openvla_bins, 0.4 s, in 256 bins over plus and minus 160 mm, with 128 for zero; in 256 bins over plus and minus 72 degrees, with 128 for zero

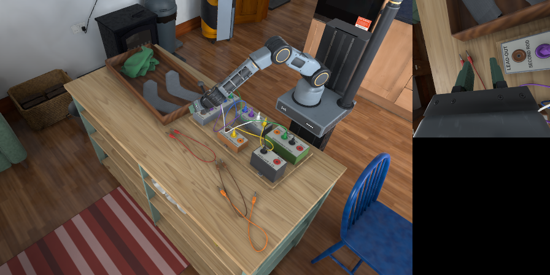R -58 -150 1504, -56 21 80, 75 -30 59, 34. Base. Camera 1171, 1 -67 -74

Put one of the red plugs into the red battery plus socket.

72 169 140 158 109 118 92 128 128 128
